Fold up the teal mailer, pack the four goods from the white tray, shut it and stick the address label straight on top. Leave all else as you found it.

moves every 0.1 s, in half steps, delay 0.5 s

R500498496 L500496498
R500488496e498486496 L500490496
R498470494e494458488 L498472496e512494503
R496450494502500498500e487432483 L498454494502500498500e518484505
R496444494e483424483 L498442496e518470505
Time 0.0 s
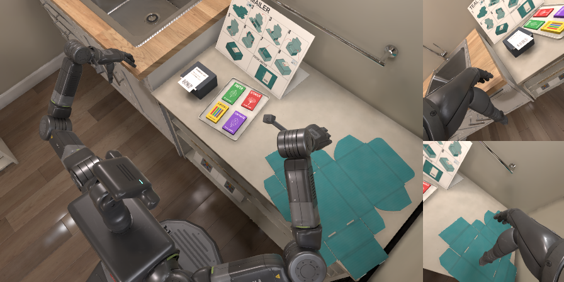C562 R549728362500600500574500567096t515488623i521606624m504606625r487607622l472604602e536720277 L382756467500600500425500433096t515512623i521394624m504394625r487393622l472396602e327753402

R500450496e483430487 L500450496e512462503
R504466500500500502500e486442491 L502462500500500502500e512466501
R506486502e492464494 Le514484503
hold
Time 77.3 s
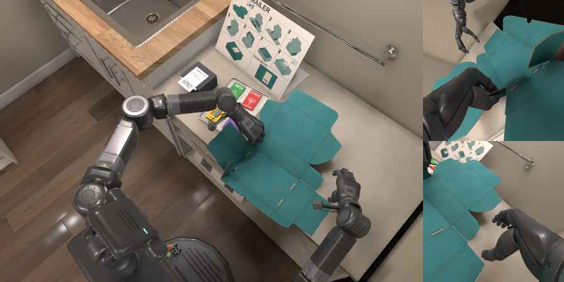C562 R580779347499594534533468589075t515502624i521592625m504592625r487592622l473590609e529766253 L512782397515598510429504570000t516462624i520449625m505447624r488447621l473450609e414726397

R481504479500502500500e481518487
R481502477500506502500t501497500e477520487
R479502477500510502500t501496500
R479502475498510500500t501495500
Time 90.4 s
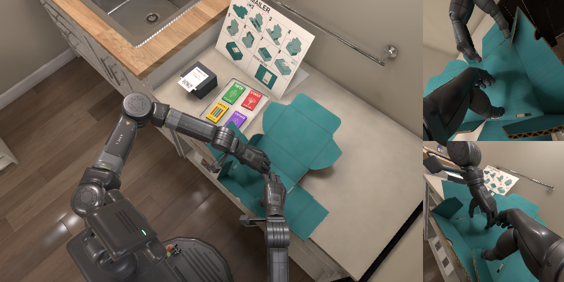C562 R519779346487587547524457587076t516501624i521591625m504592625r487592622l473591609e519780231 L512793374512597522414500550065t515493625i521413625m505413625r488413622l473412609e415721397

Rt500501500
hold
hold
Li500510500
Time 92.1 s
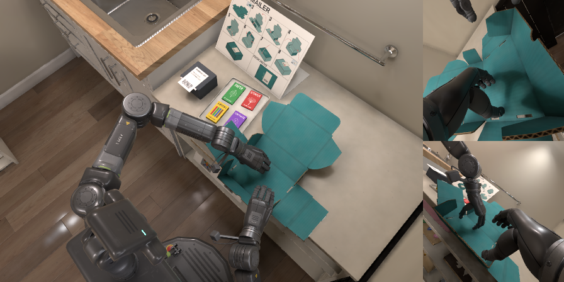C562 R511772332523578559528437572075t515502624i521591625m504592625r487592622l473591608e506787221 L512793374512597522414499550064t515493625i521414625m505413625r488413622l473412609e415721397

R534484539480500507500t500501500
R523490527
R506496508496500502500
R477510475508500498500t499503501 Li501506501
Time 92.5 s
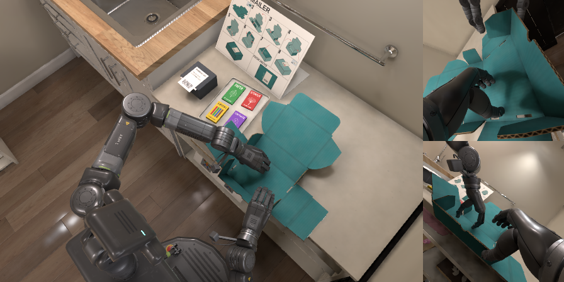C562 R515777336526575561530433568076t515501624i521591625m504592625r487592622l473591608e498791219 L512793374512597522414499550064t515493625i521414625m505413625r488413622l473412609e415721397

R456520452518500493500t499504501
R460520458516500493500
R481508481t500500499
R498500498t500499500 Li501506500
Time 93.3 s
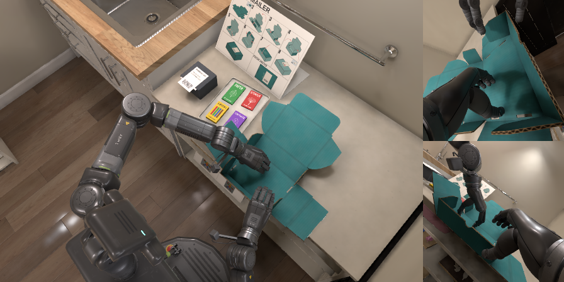C562 R513777334526575561530433568074t515503625i521591625m504592625r487592622l473591608e497791218 L512792374512597522414499550065t515493625i521414626m505413625r488413622l473412609e415721397

R491464512485496521500t500507500i500495500m500492500r500495500l500494501
R479430521468492541500t500510500i500495500m500495500r500495500l500496500
R476406511456490556500t500504500i500495500m500495500r500495500l500499499
R483408481450488558500t500503500i500495500m500496500r500495500l499502499
R506436444460488554500t500503500i500497500m500498500l499501498
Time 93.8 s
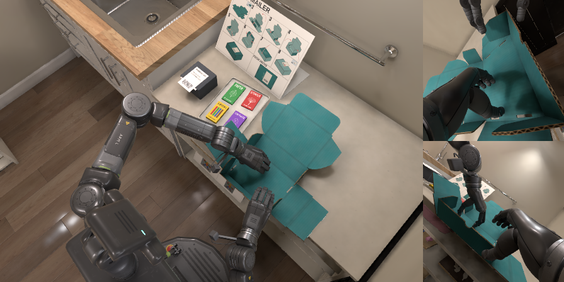C562 R513778334526575561530433568075t515502624i521591625m504592625r487592622l473591608e496791217 L512793374512597522414499550064t515493625i521414625m505413625r488413622l473412609e415721397

R535482416478490547500t501515499i499493500m500496499l499502498 Li501505501
R556532404496496536500t501500500i500499500m500499500l499503498
R564562403511500524500t500497500l499501499
R562576411524502509500e411532334
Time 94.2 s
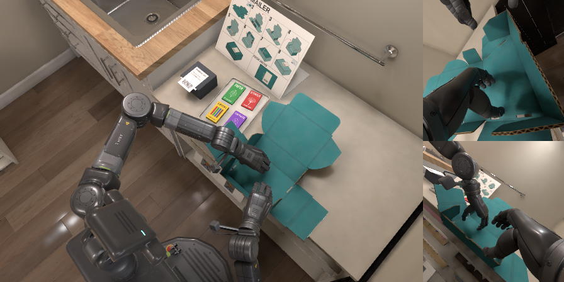C562 R509768336506587549540453579061t515510625i521585625m504586626r487586622l474583611e508787234 L512793374512597522414499550065t515493625i521414625m505413625r488413622l473412609e415721397

R557582420534504495500i500501500e377528343
R549582430541508484500 Li501504501
R542580442545508476500
R534578453547508470500
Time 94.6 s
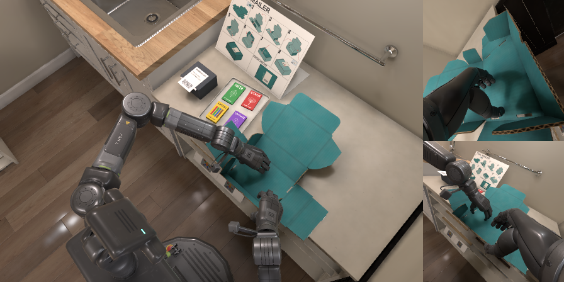C562 R512762323476591533545480587048t516518624i521579625m504581625r487583622l473584609e516782233 L512793374512597522414500550065t515493625i521414625m505413625r488413622l473412609e415721397

R530574461545508468500e411482432 Li501504500
R525564471539508470500e423498475
R523560479537508472500e411528534
R519558485539506470500
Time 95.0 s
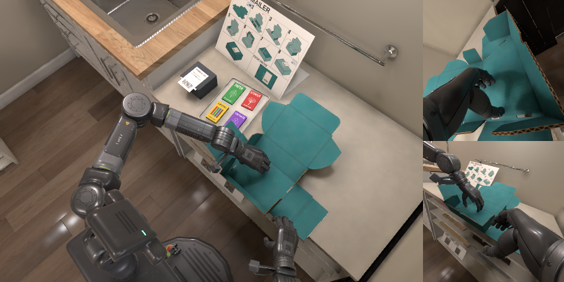C562 R523777307476582551546463581055t515512624i521581625m504582626r487583622l472584609e495787204 L512792374512597522414499550064t515493625i521414626m505413625r488413622l473412609e415721397

R515560487541504466500e418546594 Li501503500
R512562494542504462500e456536590
R512566499544504460500e489528583
R512568505546504460500e516526589
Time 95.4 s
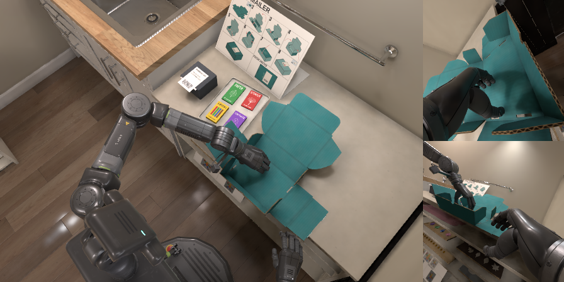C562 R530790300494567574539433564055t515512624i521582625m504582626r487583622l472584609e476785191 L512792374512597522414499550065t515493625i521414626m505413625r488413622l473412609e415721397

R510560506541502464500
R506538504525502477500 Li502504501
hold
hold
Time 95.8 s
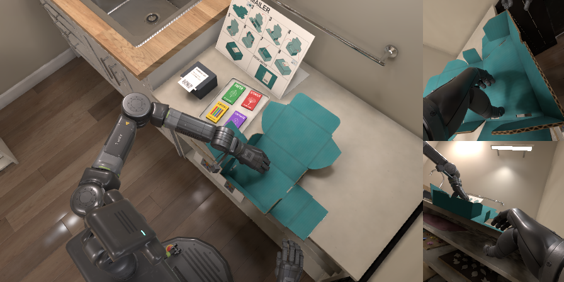C562 R534802297510542590522410539055t515512624i521582625m504582626r487583622l472584609e460795210 L512793374512597522414499550065t515493625i521413625m505413625r488413622l473412609e415721397

hold
hold
R500500502 Li501504500
R502500502
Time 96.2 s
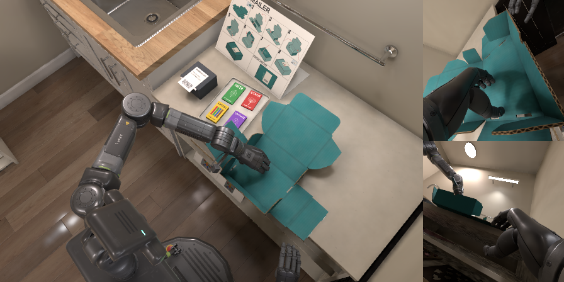C562 R535811298518517597504402517055t515512624i521582625m504582626r487583622l472584609e464798221 L512793374512597522414499550065t515493625i521413625m505413625r488413622l473412609e415721397

hold
R502500502
hold
hold
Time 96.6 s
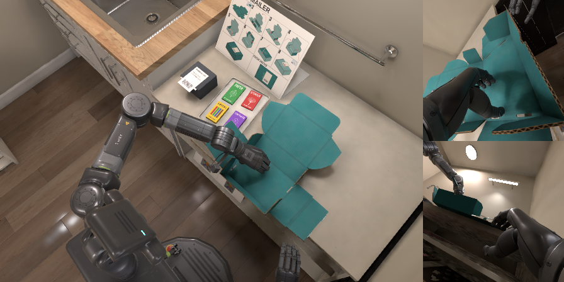C562 R536811298518517597504402517055t515512624i521582625m504582626r487583622l472584609e465798222 L512793374512597522414499550065t515493625i521413625m505413625r488413622l473412609e415721397

R517500519
R534500537
R546498548
R546494544500500498500 Li501504501
R533472529498498492500
R517444513497498486500e518498489
R506424506495496476500
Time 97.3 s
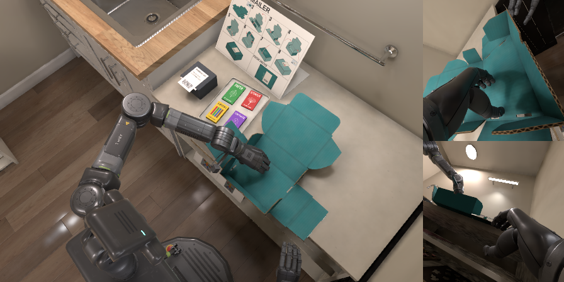C562 R537811300518517597503402517055t515512624i521582625m504582626r487583622l472584609e466798222 L512793374512597522414499550065t515493625i521413625m505413625r488413622l473412609e415721397

R500416506493494470500
R495412512483492465500e526490453
R485410519473492467500e533486437
R477424521471494477500
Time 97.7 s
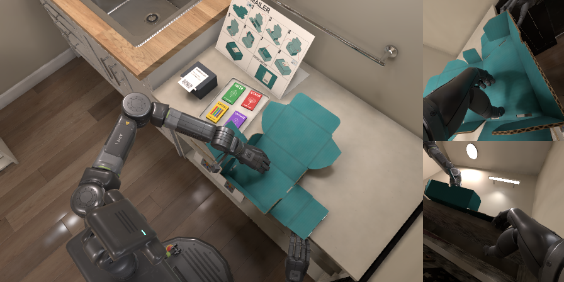C562 R545808307517517597500402517055t515512624i521582625m504582626r487583622l472584609e474798229 L512792374512597522414499550065t515493625i521414626m505413625r488413622l473412609e415721397

R471442523476496491500
R471454523480498499500m501502500 Li501503500
R471458525480498501500
R469460529480498501500
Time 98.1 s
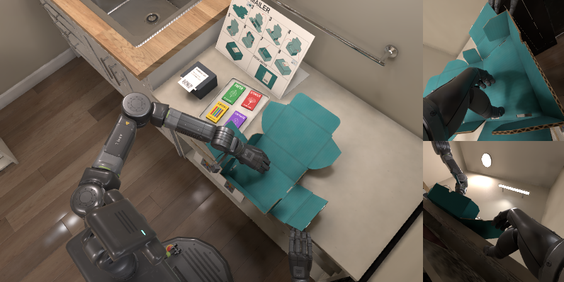C562 R545792309517522596480405525054t515512624i521582625m504581625r487583622l472584609e477797223 L512792374512597522414499550065t515493625i521413626m505413625r488413622l473412609e415721397

R463464534480500503500i500502500
R459468536480500503500i500503500m499500500
R458472538482500503500
R452478546488500503500i500503500
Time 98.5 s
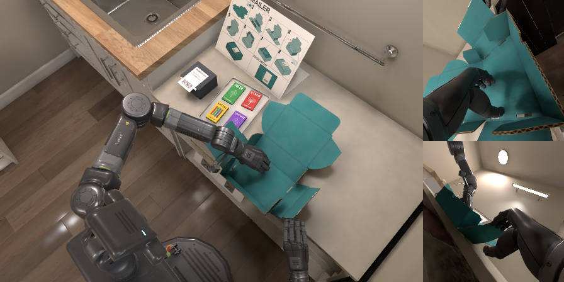C562 R539782313517537592473412540054t515512624i521580625m504582625r487583622l472584609e482794213 L512793374512597522414499550065t515493625i521414625m505413625r488413622l473412609e415721397

R452488548i500503500m500499500e522494507
R479498523502500500500e504500504
R517506487506500498500i500504501e488502497
R544512462508500498500
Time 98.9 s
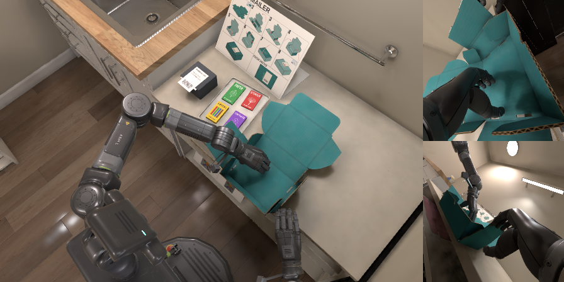C562 R532776319516549586475418552055t515512624i521580625m504583625r487583622l472584609e488791207 L512793374512597522414499550065t515493625i521413625m505413625r488413622l473412609e415721397

R546514450510500500500
R525518427516500497500
R500518410522500497500i500499500
R491514428518500497500
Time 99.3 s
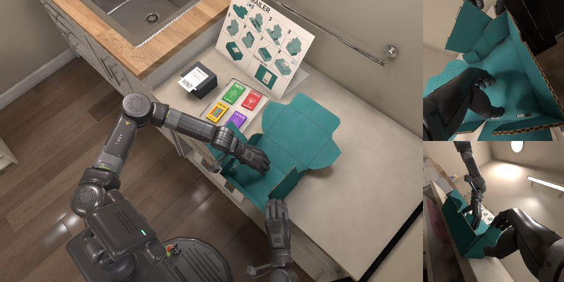C562 R526774324515551584475419554055t515512624i521582625m504582625r487583622l472584609e493789206 L512793374512597522414499550065t515493625i521413625m505413625r488413622l473412609e415721397

R495506466i500498499
R502502494 Li502503501
hold
hold
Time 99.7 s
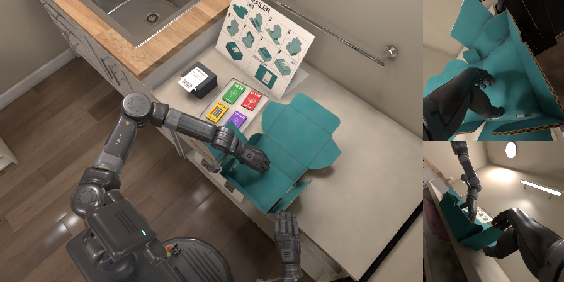C562 R532776313516544588474416547056t515512624i521584626m504581625r487583622l472584609e487790205 L512793374512597522414499550065t515493625i521414625m505413625r488413622l473412609e415721397

hold
R490484544483502483500t500503500i500497500m500497500r500497500l500495500
R480468585467506465500t500508500i500492500m500495500r500492500l500493500
R472456595462506460500t500505500i500495500m500495500r500495500l500493500e639452484
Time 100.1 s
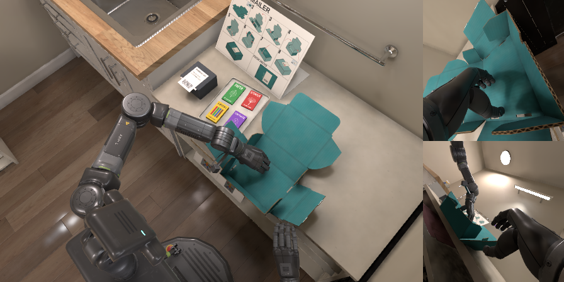C562 R531777306516538591473413542055t515512624i521582625m504581625r487582622l472584609e477791203 L512792374512597522414499550065t515493625i521413625m505413625r488413622l473412609e415721397

R473458579467506469500t500504500i500495500m500495500r500495500l501495500e630452501
R473460567469504475500t500504500i500496500m500495500r500496500e600470538
R479456579463502482500e580496605
R490450597451500486500t500506499i500497500e585498663
R522458605442496496500t500501500i500500501
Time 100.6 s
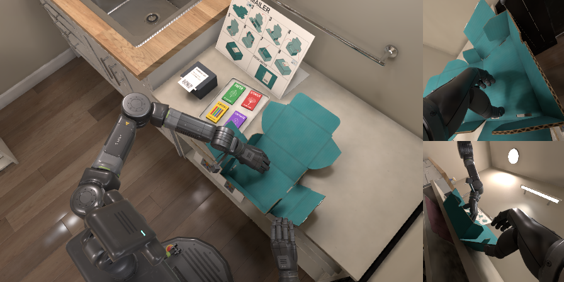C562 R530775314521546586465421550049t515515625i521579625m504579625r487579622l472579609e485790202 L512792374512597522413499550065t515493625i521413626m505413625r488413622l473412609e415721397

R556474600436490505500i500500501
R577496581437484515500t500499500 Li501503500
R583504563441478521500i500499499
R578510551447476522500
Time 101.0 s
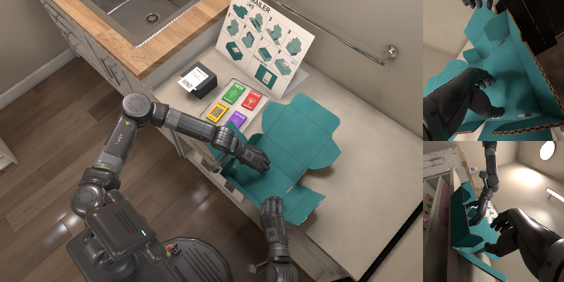C562 R525769328533559574454442567037t515520625i521573625m504573625r487573622l473574609e506784208 L512792374512597522414499550065t515493625i521414626m505413625r488413622l473412609e415721397

R564508539457476520500
R549508530465478517500
R541508524471482515500 Li500502500
R541508524473482515500
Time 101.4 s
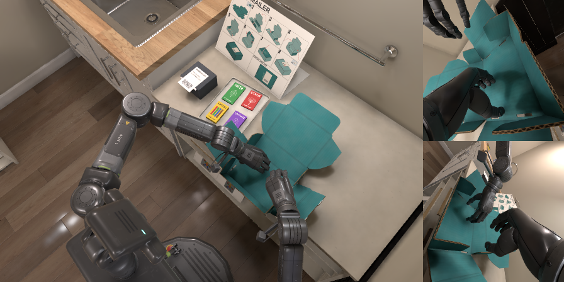C562 R534764345528584546450471582036t515522624i521572626m504572625r487573622l473574609e526773241 L512792374512597522414499550065t515493625i522413626m505413625r488413622l473412609e415721397

R539510522475482515500
R527524517480488511500
R512544507 Li501502501
R502558502
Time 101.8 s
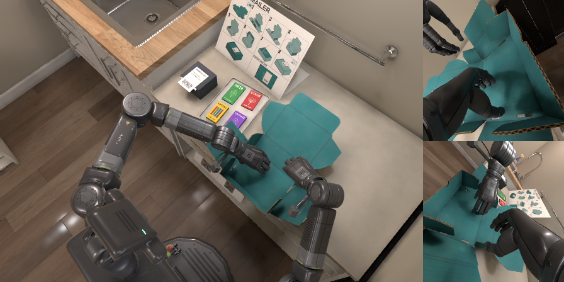C562 R547767353509598519439490579035t515522624i521571625m504572625r487573622l473574609e535752264 L512793374512597522414499550065t515493625i521414625m505413625r488413622l473412609e415721397

R500560500
R500542500
R500522500
hold
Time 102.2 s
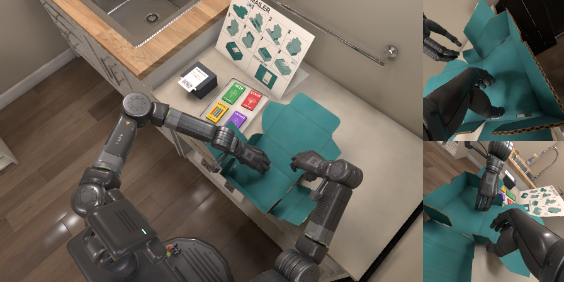C562 R552770356499600505432495573035t515522624i521571625m504572625r487573622l473574609e534741275 L512793374512597522414499551065t515493625i521413625m505413625r488413622l473412609e415721397

Li500502501
hold
hold
hold
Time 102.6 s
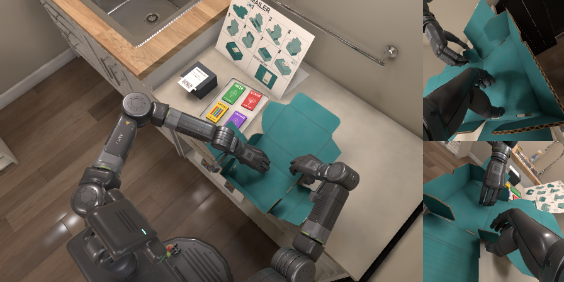C562 R553780357499600504432496573035t515522624i521571625m504572625r487573622l473574609e532745276 L512793374512597522414499550065t515493625i521413625m505413625r488413622l473412609e415721397

R500498498 Li501502501
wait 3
Rt500504500i500497500m500495500r500495500l500495500 Li501502500
Ri500496500
Rt500504500m500495500r500495500l500495500 Li501501500
Rt500504500i500496500m500495500r500495500l500495500
Ri500496500m500495500r500495500
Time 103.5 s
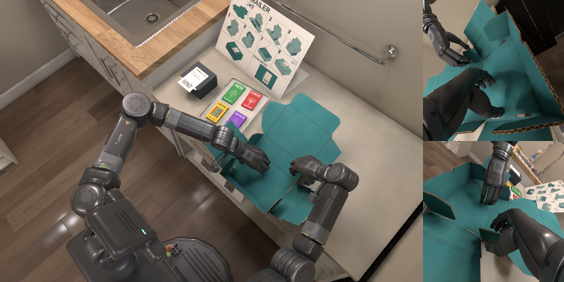C562 R553781356499600504432496574035t515522624i521571625m504572625r487573622l473574609e532745276 L512792374512597522414500551065t515493625i521414626m505413625r488413622l473412609e415721397

Rt500503500i500496500m500495500r500495500l500496500
Rt499504500i500496500m500495500r500495500l500496500
Ri500496500m500495500r500495500l500496500
Rt500504500i500496500m500494500r500495500l500496500
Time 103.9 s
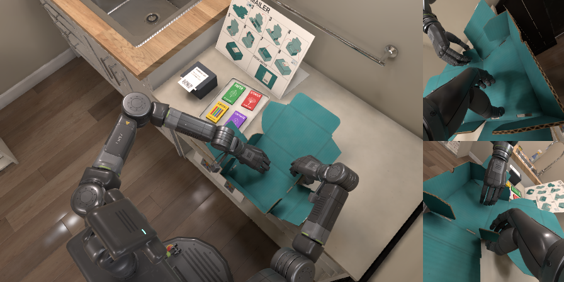C562 R553781356499600504432496574025t515527624i521567625m504566625r487566622l473568609e532745276 L512792374512597522414500551065t515493625i521413626m505413625r488413622l473412609e415721397

Rt500504500i500496500m500494500r500495500l500496500
Rt500504500i500496500m500494499r500495500l500496500 Li501501500
Rt500504500i500496500m500495499r500494500l500496500
Rt500504500i500496500m500497500l500496500
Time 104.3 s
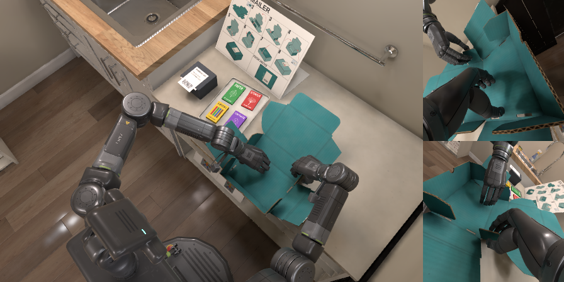C562 R553781356499600504432496574016t515530624i521562625m504560626r487560622l473563609e532745276 L512792374512597522414500551065t515493625i521413626m505413625r488413622l473412609e415721397

Rt500499500i500496500m500501500r500499499l500496500
Ri500495500m500501500l500497500
Rt500505499i500499500m500498500r500498499l500495500 Li500502500
Rt501512497i500498498m500496499r501498499
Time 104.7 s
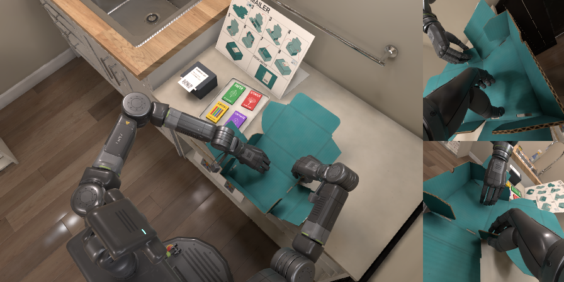C562 R553781356499600504432496574005t515535624i521557625m504553625r487554622l472558609e532745276 L512793374512597522414499551065t515493625i521413625m505413625r488413622l473412609e415721397

Rt502517495i500496497m500495498
Rt502517495i500495498m501494497r501497499 Li501502501
Rm501493496r500496498l500499500
Rt501514495i499495498
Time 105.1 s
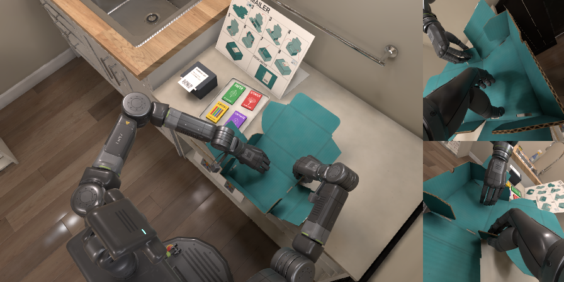C562 R553781356499600504432496573003t515534625i521552625m504552626r487553622l472553609e532745276 L512793374512597522414499550065t515493625i521413625m505413625r488413622l473412609e415721397

R500498498
Li501503501
hold
R500498500
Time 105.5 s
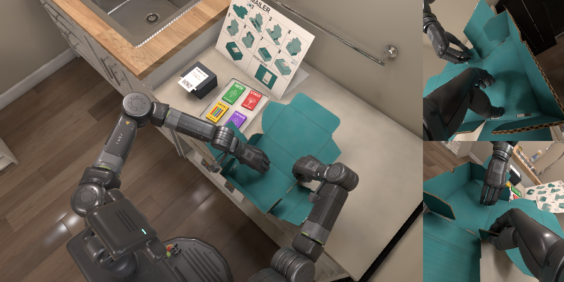C562 R552781357499600504432496573000t515538624i521551624m504553626r488554622l472550609e532745276 L512793374512597522414499551065t515493625i521413625m505413625r488413622l473412609e415721397

hold
hold
hold
hold
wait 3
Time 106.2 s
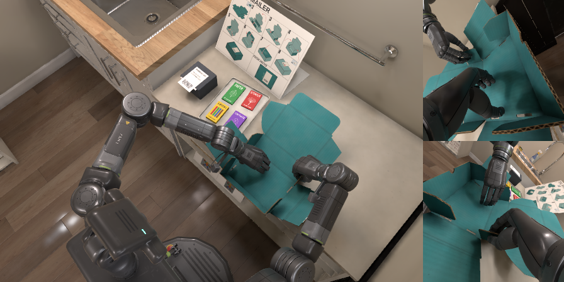C562 R552781357499600504432496573000t515538624i521551624m504552626r487553622l472549609e532745276 L512793374512597522414500551065t515493625i521413625m505413625r488413622l473412609e415721397

R494498492506500494500t502516494i500494498m501492496
R485498485510500490500t502518493
R479500477513500487500t502519493i499493497m501491496
R479502477513502487500
R479506477513502487500
R479508477513500487500i500493497r501497499
R479512477511500488500
R481514477511500488500 Li500502501
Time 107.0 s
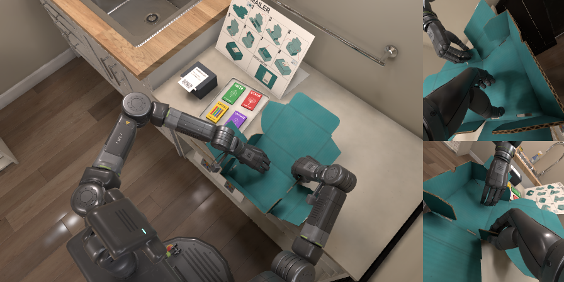C562 R551781355503600508432497573000t515538624i521551624m505552626r487553621l472549609e533751270 L512793374512597522414500551065t515493625i521413625m505413625r488413622l473412609e415721397

R483516479512502490500
R483518479514500489500 Li500502500
R485522481512500490500
R485524481512500490500
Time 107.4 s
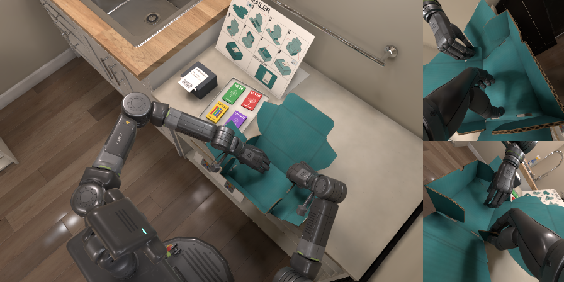C562 R547782352513598517431496573000t514538624i520551624m505552626r487553621l472549609e532759260 L512793374512597522414500551065t515493625i521413625m505413625r488413622l473412609e415721397

R489522484506502494500t505520492l502499500
R494522488
R498518494496502502500
hold
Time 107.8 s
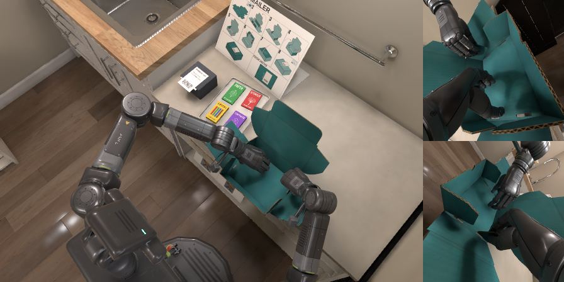C562 R544784349520595525431495572000t514538624i520551624m505552626r488553621l472549609e531764254 L512792374512597522414500551065t515493625i521413626m505413625r488413622l473412609e415721397

Rt506520492l504499499 Li501503501
hold
hold
Rl505500500
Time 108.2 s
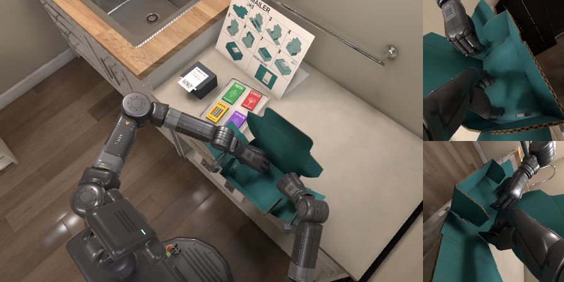C562 R543785348526591532431495572000t513538624i521551624m505552626r488553621l470549609e529768248 L511793374512597522414499551065t515493625i521413625m505413625r488413622l473412609e415721397

Li501503500e500524498
Le494552496
Le488570495
Li501503501e488574491
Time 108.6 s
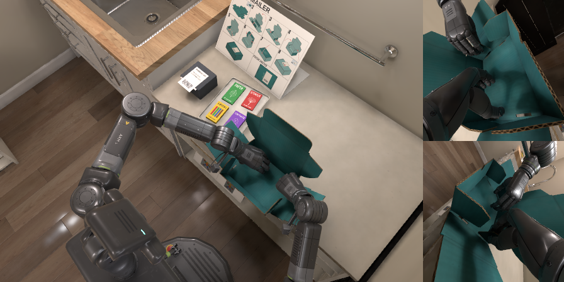C562 R542785348527591532431495572000t513538624i521551624m505552626r488553621l471549609e529768248 L511793374512597522414499551065t515493625i521413625m505413625r488413622l473412609e415721397

Rt507520492m500491495r500498499l506500499 Le489574486
Li501504501e493574482
Le495574480
Rl504502500 Le499574476
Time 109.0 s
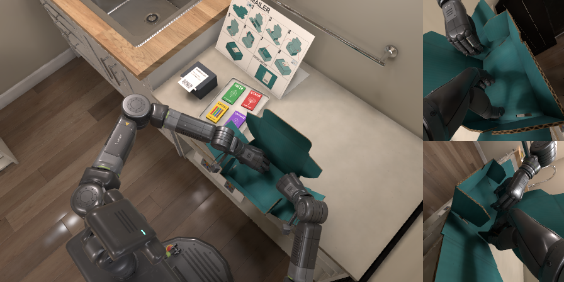C562 R542785348527591532431495572000t514538624i521551624m505552626r488553621l471550609e529768248 L512793374512597522414499551065t515493625i521413625m505413625r488413622l473412609e414725397

Li501504500e501574470
Le503574466
Le506574462
Ri500494497r500499500l501500499 Le510572458
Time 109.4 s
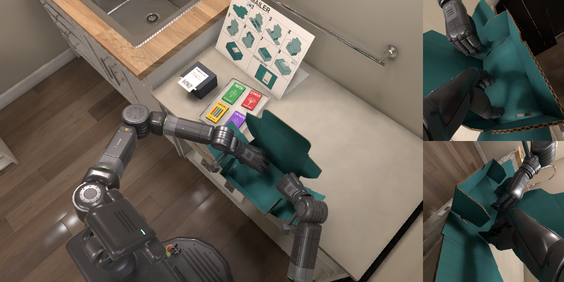C562 R542786348527591532431495572000t514538624i521551624m505551626r487553621l472550608e529768248 L511792374512597522414499550065t515493625i521413626m505413625r488413622l473412609e411738395

Le512570451
Le516568447
Rt507519493i499494498r501497499l498500500 Li501505501e520566443
L494518502504500506500e523562439
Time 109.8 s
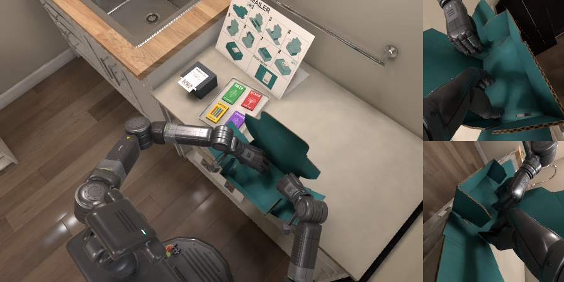C562 R542786347526591531431495572000t514538624i521551624m505551625r487553621l475553609e529768248 L512793374512597522414500550065t515493625i521413625m505413625r488413622l473412609e410755389

Le522552445
Li500505500
hold
hold
